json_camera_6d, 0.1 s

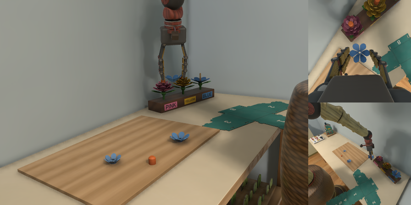R 73 -114 1104, 3 90 44, 100 -6 6, 69. Base. Camera 350, -5 -97 -26
{"arm": {"position": [0.073, -0.114, 1.104], "rotation": [-0.081, -0.435, 0.897, 0.996, -0.064, 0.059], "gripper": 0.069}, "base": [0.000, 0.000, 0.000]}

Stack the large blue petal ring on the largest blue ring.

{"arm": {"position": [0.097, -0.135, 1.150], "rotation": [-0.138, -0.439, 0.888, 0.990, -0.081, 0.114], "gripper": 0.069}, "base": [0.000, 0.000, 0.000]}
